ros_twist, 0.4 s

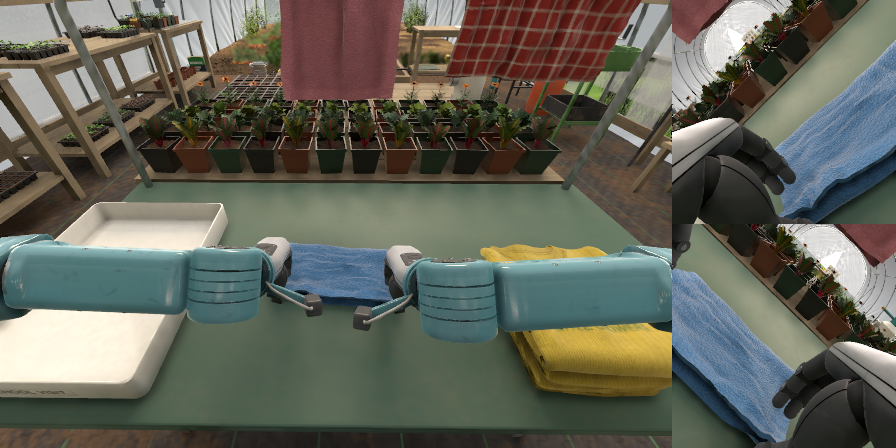R 502 -99 49, 16 0 -99, 99 -1 16, 35, tips 15 22 125, 21 72 126, 4 72 125. L 521 94 49, 17 1 -99, -99 1 -17, 35, tips 15 -22 124, 21 -72 125, 4 -72 125. Base. Head 0 40. Camera 206 0 451, 77 0 -64, 0 -100 0

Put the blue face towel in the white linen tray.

right_twist: {linear: {x: 0.024, y: 0.000, z: -0.043}, angular: {x: 0.01, y: -0.02, z: -0.16}}
right_gripper: {position: 0.036}
right_thumb: {thumb_x: 0.000, thumb_y: 0.000, thumb_z: 0.000}
right_index: {index_x: 0.000, index_y: 0.000, index_z: 0.000}
right_middle: {middle_x: 0.000, middle_y: 0.000, middle_z: 0.000}
left_twist: {linear: {x: 0.020, y: -0.006, z: -0.040}, angular: {x: 0.04, y: -0.02, z: -0.16}}
left_gripper: {position: 0.036}
left_thumb: {thumb_x: 0.000, thumb_y: 0.000, thumb_z: 0.000}
left_index: {index_x: 0.000, index_y: 0.000, index_z: 0.000}
left_middle: {middle_x: 0.000, middle_y: 0.000, middle_z: 0.000}
cmd_vel: {linear: {x: 0.000, y: 0.000}, angular: {z: 0.000}}
head: {pan: 0.00, tilt: 0.00}
